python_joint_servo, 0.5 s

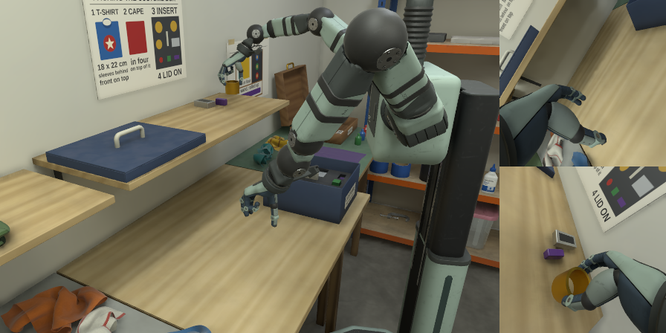R joints 135 24 -32 55 -50 -37 -10, 607 -433 414, 0 0 -100, 95 30 0, 49, tips 13 5 104, 20 66 105, 5 68 105, -9 36 47. L joints 150 43 -6 136 -1 13 -68, 399 241 221, 0 0 -100, -84 54 0, 66, tips 13 1 105, 20 -78 105, 5 -79 105, -8 -34 55. Torso joints 840. Base. Camera 293 1046 693, 15 -91 -39, -99 -16 0
right.servo_j([2.350, 0.418, -0.561, 0.965, -0.872, -0.654, -0.175])
right.gripper.move(0.049)
right.move_thumb(0.013, 0.005, 0.104)
right.move_index(0.020, 0.066, 0.105)
right.move_middle(0.005, 0.068, 0.105)
right.move_ring(-0.009, 0.036, 0.047)
left.servo_j([2.624, 0.754, -0.107, 2.368, -0.024, 0.226, -1.186])
left.gripper.move(0.066)
left.move_thumb(0.013, 0.001, 0.105)
left.move_index(0.020, -0.078, 0.105)
left.move_middle(0.005, -0.079, 0.105)
left.move_ring(-0.008, -0.034, 0.055)
torso.move(0.840)
base.move(0.000, 0.000, 0.000)

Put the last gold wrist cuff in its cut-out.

right.servo_j([2.542, 0.259, -0.831, 1.410, -0.995, -0.480, -0.310])
right.gripper.move(0.034)
right.move_thumb(0.013, 0.018, 0.104)
right.move_index(0.020, 0.059, 0.104)
right.move_middle(0.005, 0.060, 0.103)
left.servo_j([2.621, 0.755, -0.106, 2.367, -0.025, 0.227, -1.188])
left.gripper.move(0.067)
left.move_thumb(0.013, 0.000, 0.105)
left.move_ring(-0.008, -0.034, 0.056)
base.move(0.000, 0.000, 0.001)
